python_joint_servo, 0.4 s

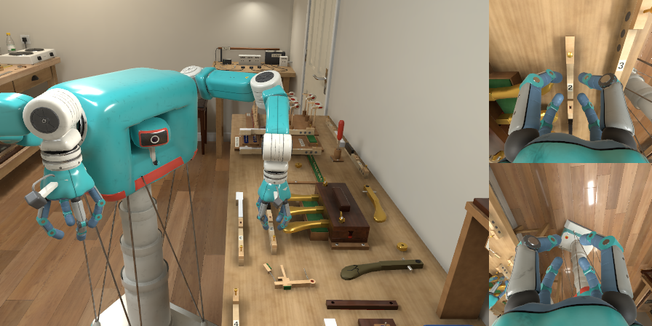R joints 95 112 -81 126 -68 91 54, 304 -439 1069, -1 0 -100, -94 35 1, 42, tips 0 -27 123, 27 0 123, 0 28 123, -27 0 123. L joints 99 17 -95 66 -74 72 -40, 504 -6 906, 1 -1 -100, -26 -97 1, 37, tips 0 25 123, 25 0 123, 0 -25 123, -25 0 123. Torso joints 433. Base. Camera 845 -792 1460, -44 80 -41, 87 49 2
right.servo_j([1.651, 1.960, -1.407, 2.196, -1.187, 1.592, 0.938])
right.gripper.move(0.042)
right.move_thumb(0.000, -0.027, 0.123)
right.move_index(0.027, 0.000, 0.123)
right.move_middle(0.000, 0.028, 0.123)
right.move_ring(-0.027, 0.000, 0.123)
left.servo_j([1.722, 0.300, -1.655, 1.145, -1.299, 1.258, -0.705])
left.gripper.move(0.037)
left.move_thumb(0.000, 0.025, 0.123)
left.move_index(0.025, 0.000, 0.123)
left.move_middle(0.000, -0.025, 0.123)
left.move_ring(-0.025, 0.000, 0.123)
torso.move(0.433)
base.move(0.000, 0.000, 0.000)

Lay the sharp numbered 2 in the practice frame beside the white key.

right.move_thumb(0.000, -0.027, 0.122)
right.move_index(0.028, 0.000, 0.123)
right.move_ring(-0.028, 0.000, 0.123)
left.servo_j([1.704, 0.290, -1.664, 1.135, -1.311, 1.244, -0.708])
left.move_index(0.026, 0.000, 0.123)
